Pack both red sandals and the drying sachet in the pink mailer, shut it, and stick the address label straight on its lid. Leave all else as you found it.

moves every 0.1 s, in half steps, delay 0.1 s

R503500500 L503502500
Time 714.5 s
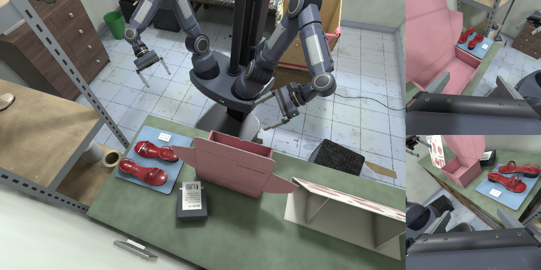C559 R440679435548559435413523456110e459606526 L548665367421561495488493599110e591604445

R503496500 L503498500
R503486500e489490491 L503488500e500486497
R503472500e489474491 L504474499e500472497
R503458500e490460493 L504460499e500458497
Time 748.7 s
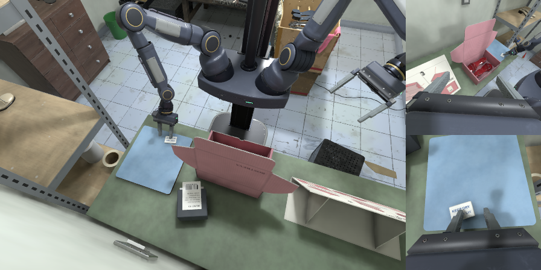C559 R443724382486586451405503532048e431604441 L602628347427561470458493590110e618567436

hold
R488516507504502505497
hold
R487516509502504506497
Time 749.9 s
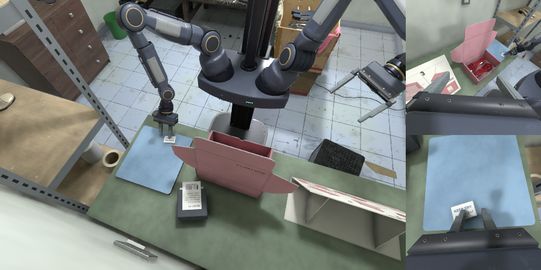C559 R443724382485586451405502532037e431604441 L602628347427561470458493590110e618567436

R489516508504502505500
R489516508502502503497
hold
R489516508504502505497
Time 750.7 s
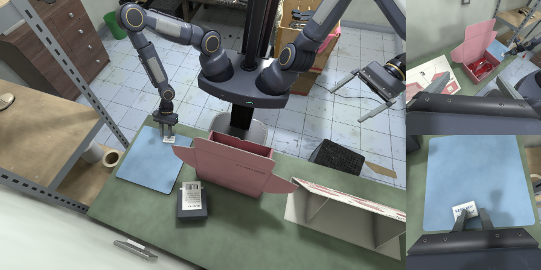C559 R443724382485586451405502532030e431604441 L602628347427561470458493590110e618567436

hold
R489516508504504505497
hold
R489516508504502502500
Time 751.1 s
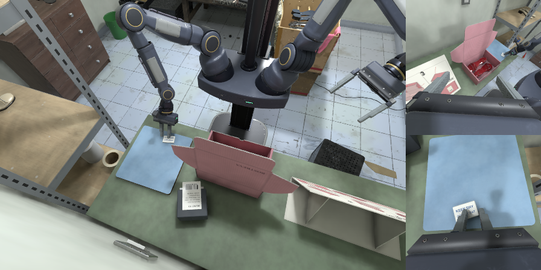C559 R443724382485586451405502532027e431604441 L602628347427561470458493590110e618567436

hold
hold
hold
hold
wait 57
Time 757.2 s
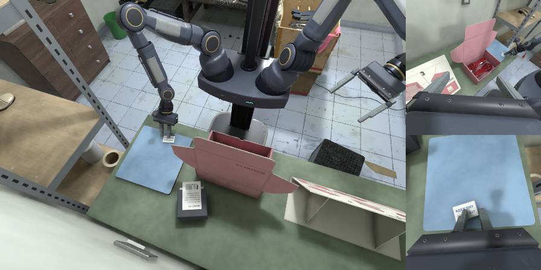C559 R443724382485586451405502532027e431603441 L602628347427561470458493590110e618567436

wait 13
R490498507
R490480507504500505540
R500470503502494503540
R507468500502490503540
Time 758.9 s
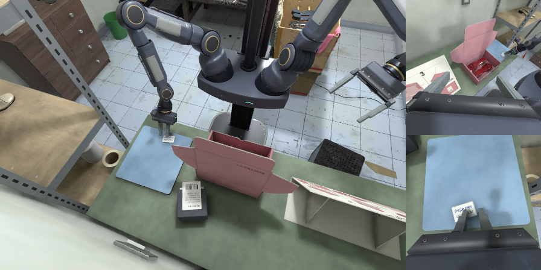C559 R442722383484586452405500532026e433601441 L602628347427561470458493590110e618568436

R510474500501486502540
R510478500501486502530
R510482500501486502500
R510482500501486502500
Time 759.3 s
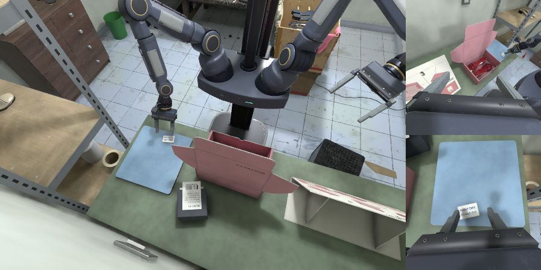C559 R444716382488587452403499523070e437594443 L602628347427561470458493590110e618567436

R510482500501486502500
R507484500501488502500
R504492502500492500500
hold
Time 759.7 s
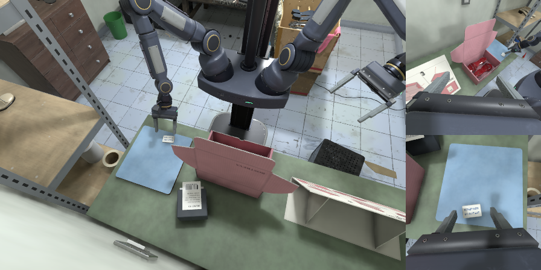C559 R446712381491587452401497514078e441590443 L602628347427561470458493590110e618567436

hold
hold
R503522500499498498500
R506542498498496497500
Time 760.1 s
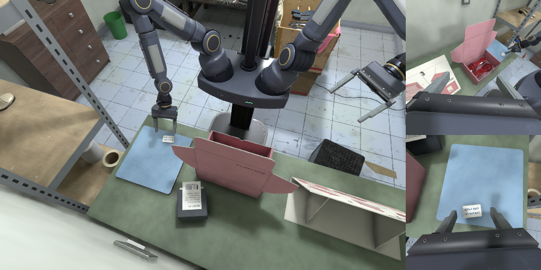C559 R446712381491587451401498513078e441590444 L602628347427561470458493590110e618567436

R505548496498494497500
R502540499
R501534502499498498500
R501530502
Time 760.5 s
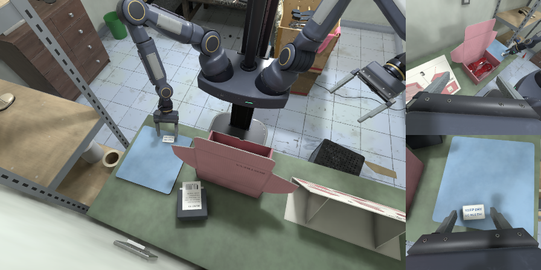C559 R447720380494587450401499510078e434598442 L602628347427561470458493590110e618567436

R500528503
R501526502e496524471
R500518503e500516473
Re503508480
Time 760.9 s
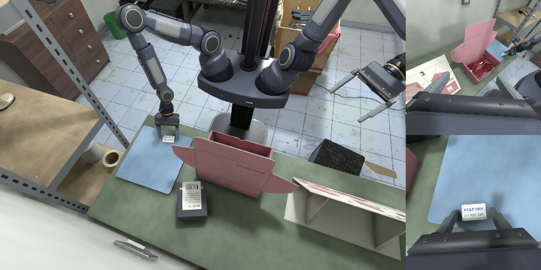C559 R448726380495587450401500510078e431604440 L602628347427561470458493590110e618568436

R498502504
R498504504500500500497
hold
R500502503
hold
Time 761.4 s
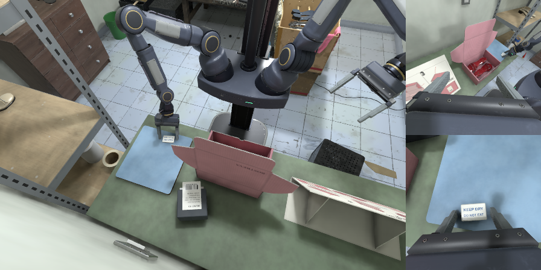C559 R447726380495587450401500510078e431605439 L602628347427561470458493590110e618568436

R500502503500500500497
hold
R500502503500500500497
hold
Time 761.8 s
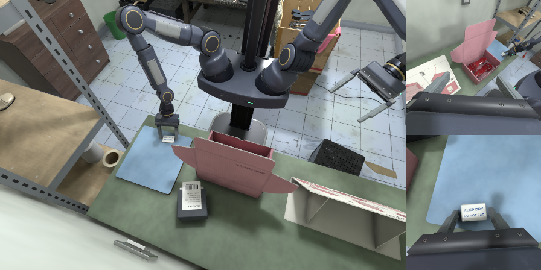C559 R447726380495587450401500510072e431605439 L602628347427561470458493590110e618568436

R498502504500500500497
R498502504
R498502504500500500497
hold
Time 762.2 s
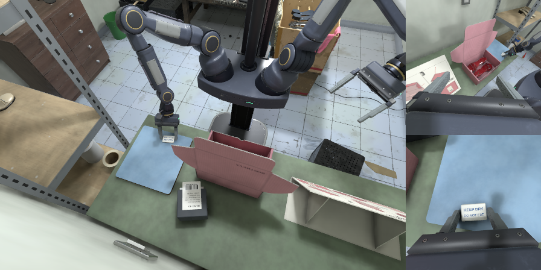C559 R447726380495587450401500510066e431604439 L602628347427561470458493590110e618568436

R500502503499500498497
hold
R500502503500500500497
hold
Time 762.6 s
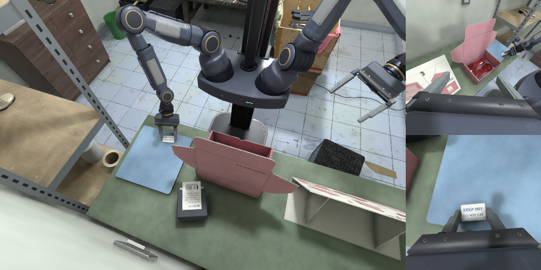C559 R447726380495587450401500510060e431605440 L602628347427561470458493590110e618568436

hold
R498502504500500500497
hold
hold
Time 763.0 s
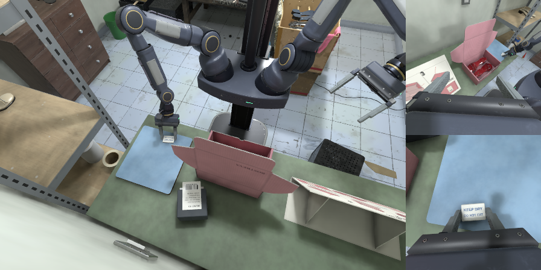C559 R447726380495587450400500510057e431604439 L602628347427561470458493590110e618568436

hold
R500502503499500498497
R500498503
R498478504
R501452502
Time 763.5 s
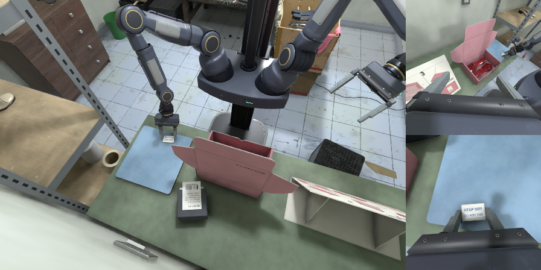C559 R447726380495587450401500510056e431604440 L602628347427561470458493590110e618568436

R515432497500492500500
R532430489500484500500
R552440480500474500500
R567454473500466500500
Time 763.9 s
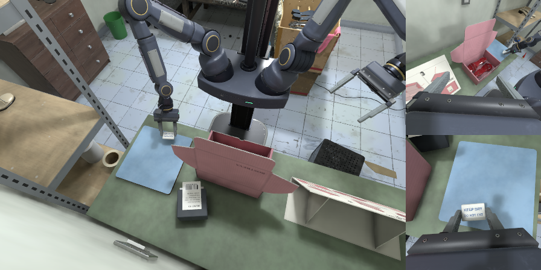C559 R450714378498587450400500505056e439593443 L602628347427561470458493590110e618568436

R573462471500462500500
R573464471500462500500
R573468471500464500500
R574470469500464500500
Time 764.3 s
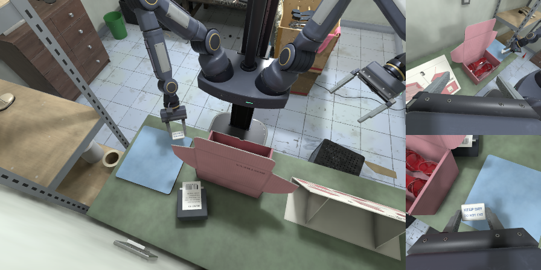C559 R465705372510587451402500480056e449585440 L602628347427561470458493590110e618568436

R575472467499464498500
R575476467499462498500
R576482465500462500500
R577484463500462500500
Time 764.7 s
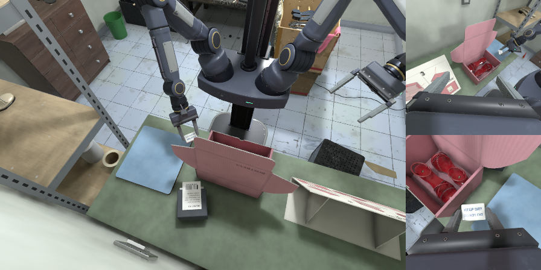C559 R480699365522587455410500456056e456582435 L602628347427561470458493590110e618568436

R578488461499462498500
R578492461499462498500e516524441
R577498459500464500500e518530437
R583500457500462500500
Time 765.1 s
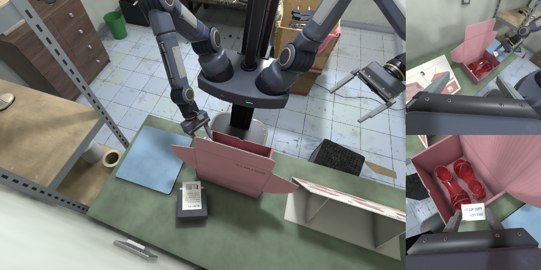C559 R496696356533587463426500433056e461583427 L602628347427561470458493590110e618567436

R580504457499464498500
R581504456499464498500
R577504459500464500500
R567504463500468500500
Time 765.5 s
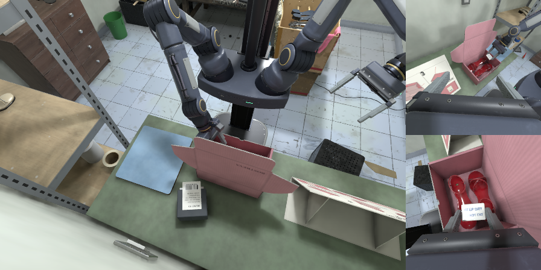C559 R513696347542587473446500416056e467588415 L602628347427561470458493590110e618568436

R553502471499474498500
R537502480499482498500
R520500490497490500500
R507502500
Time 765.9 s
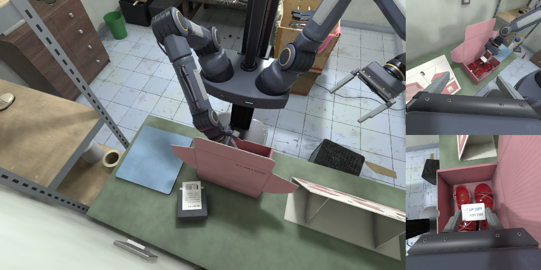C559 R524697340546587482462501407056e472594407 L602628347427561470458493590110e618568436

hold
hold
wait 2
R500498503
hold
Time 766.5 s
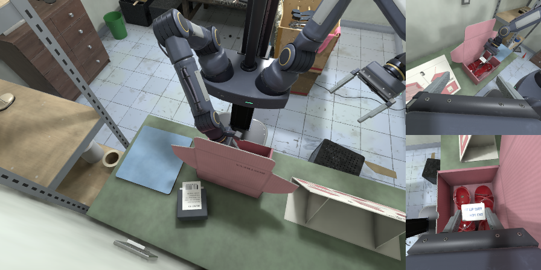C559 R525697339547587482464500407056e472594406 L602628347427561470458493590110e618568436

hold
hold
R498522501500500500490
R500544503500500500490
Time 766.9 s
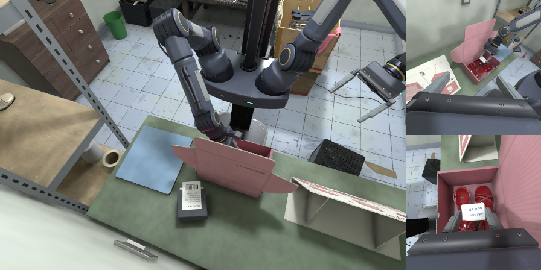C559 R525697339547587482464500407056e473594406 L602628347427561470458493590110e618568436

R498562504500500500490
R500562503
R500562503500500500490
R500560503500500500490
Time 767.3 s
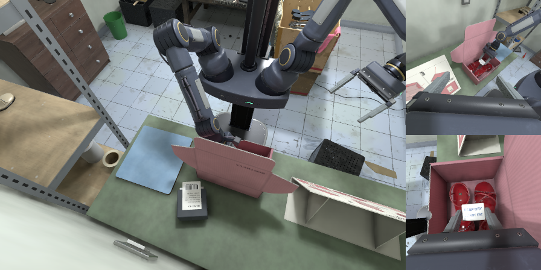C559 R525707339547587482464500407054e472600401 L602628347427561470458493590110e618568436

R498550504500500500490
R498538504
R500528503
R500524503498502501519
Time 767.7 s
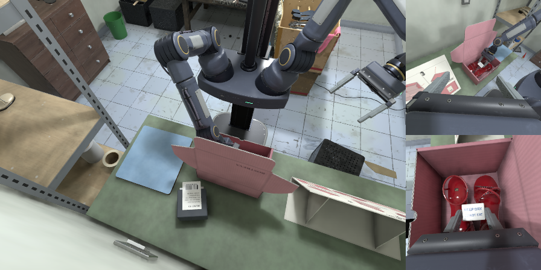C559 R525717339547587482464500407053e471607397 L602628347427561470458493590110e618568437

R500514503
R498506504500500500500
hold
hold
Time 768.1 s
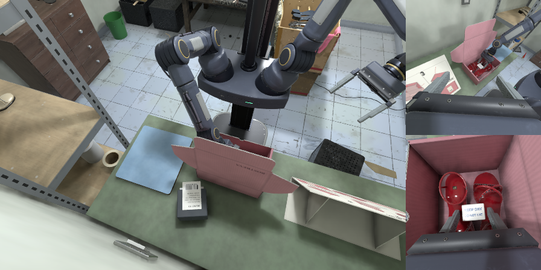C559 R525720339546587482464500407072e472609396 L602628347427561470458493590110e618568437

hold
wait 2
R495474506 L492508493500506497460
R487448509500500500468e489476518 L483514480500510493460
R481434511499500498500 L475522469497516490460
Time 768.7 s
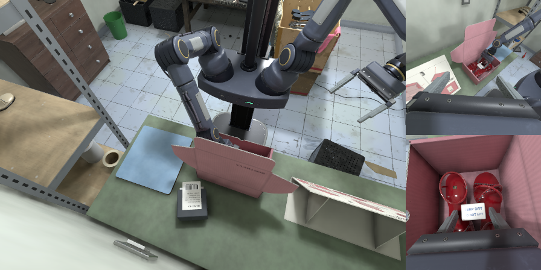C559 R525719340546587482464500407072e471608397 L602629346427562471459493591110e618568435

R473432517498500497500 L470524462498520487500
R460426527497500492500 L468528456498522487460
R449422535496500488500 L467530455498522487460
R437422543494500485500 L466530453497524485466
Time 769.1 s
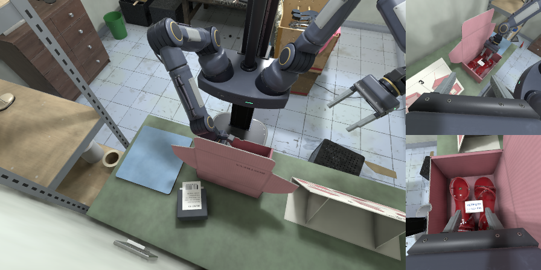C559 R519704343548585481464500407048e465598406 L596633338429568481471497596074e620568424

R432420549493500483500 L465530452498524484500
R430420551494498482500 L466530450498524484500
R432420549494498482500 L467532452498522484500
R431418548493500480500 L467532452497524485500
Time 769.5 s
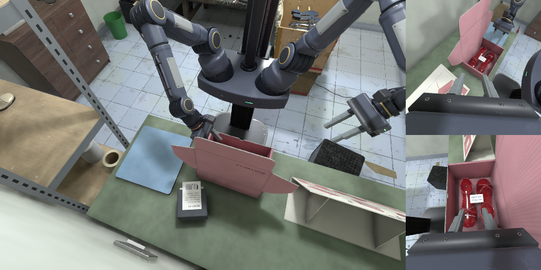C559 R506688351557579477463499407040e452591424 L589639328434575492487500599040e619570409

R431416545493500480500 L467530452497524485500
R432412529494500478500e469498560 L467530452497524485500
R435406510492498476500e474508539 L467532452498522484500
R444404481491498474500e475518510 L466532450498522484500
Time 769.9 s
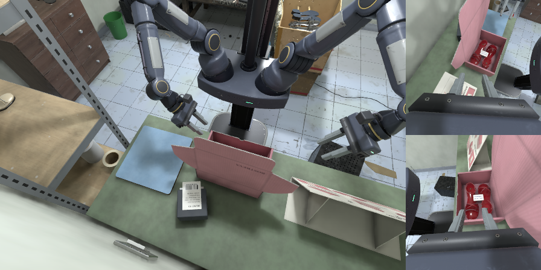C559 R493671360567569473463499407040e445586443 L583646317442581501505502600040e616575394

R457406455491500474500e477528479 L467530452498522487500
R469412431491500474500 L469530451498524487500
R478418419491500474500 L470530452497524485500
R486428416491500477500 L472526458498520487500
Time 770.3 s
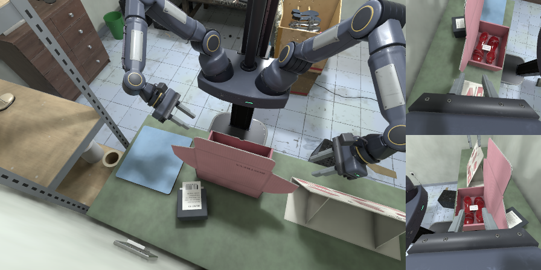C559 R483651352578555469463500407040e442589445 L577652306451587509522501598040e610582380

R488434419492500479500 L476522468499516488500
R493446436493500483500 L482518476499514491500
R494462455495500489500 L485512483498510494500
R496480478 L492506493
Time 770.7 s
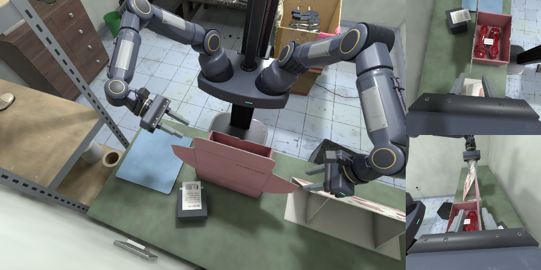C559 R481638335585542467464500407040e440596434 L572656298460591515534500594040e603590370

R499494496498502497500 L497502502499502498500
hold
hold
R515508497500500500500
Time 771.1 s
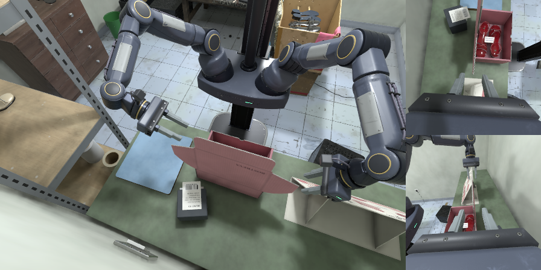C559 R480635332586539466463500407040e440597431 L571657297462591515537500593040e602591368

R533518488
R547522486
R545522487
R542520489
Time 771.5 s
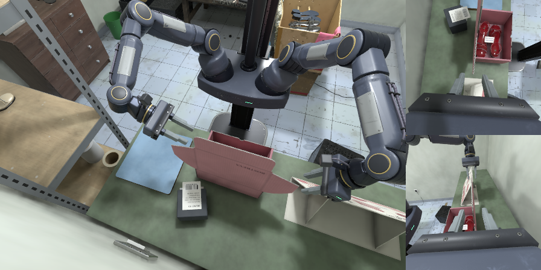C559 R486638329586540467464500407040e441598429 L571657296462591515537500593040e602591368

R535518490499500498500 L499500506
R519510496
hold
R499500506500500500500
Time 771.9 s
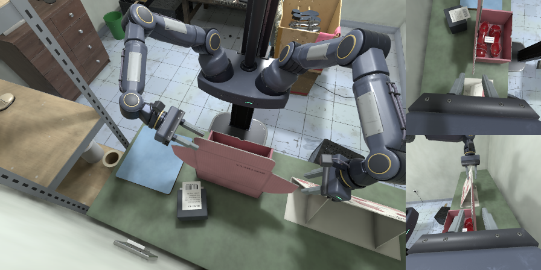C559 R493641326586539467464500407040e442599425 L571657297462591515537500593040e602591368

R499500506500500500460
hold
hold
hold
hold
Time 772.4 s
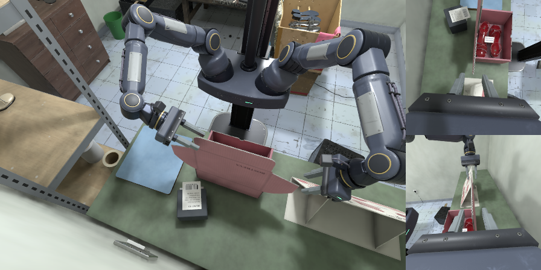C559 R493641326586539467464500407036e442599425 L571657297462591515537500593040e602591368

hold
hold
hold
hold
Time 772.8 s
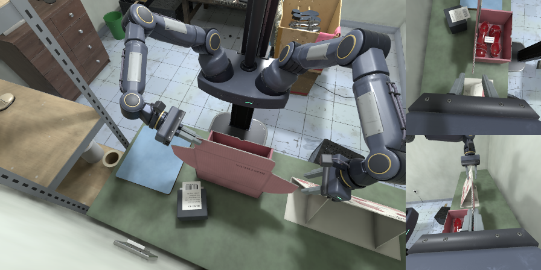C559 R493641326586539467464500407002e442599425 L571657297462591515537500593040e602591368

R499502508492500503500
R502502513482500506500
R503504518473500510500
R504504519469500512500e484512512
R504506519467500512500e482514513
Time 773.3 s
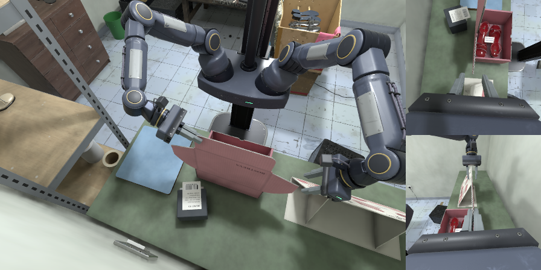C559 R494641328584539462464489407002e441598429 L571657297462591515537500593040e602591368

R504508519465500513500e482512513
R503508518465500513500
R503510518465500513500
R503512518465500513500
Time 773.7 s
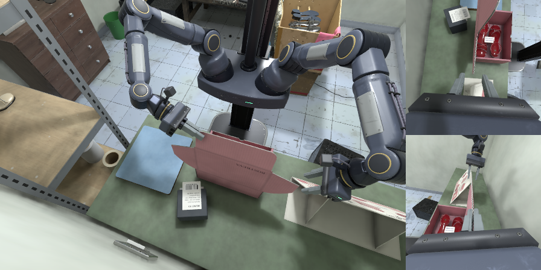C559 R495642331581537454466466412002e438597436 L571657297462591515537500593040e602591368

R503512518465500513500
R502514516465500513500
R501514514465500513500
R502514516465500513500
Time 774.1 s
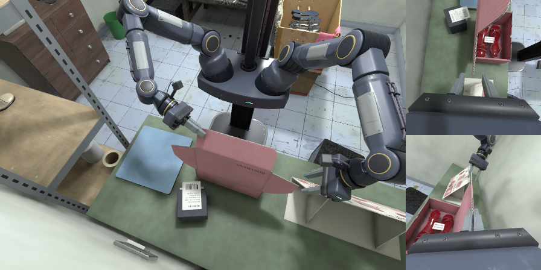C559 R496643334578532446470444423002e434599441 L571657297462591515537500593040e602591368

R502516513467500512500
R502516513467498512500
R502518513467498512500
R502518513467498512500
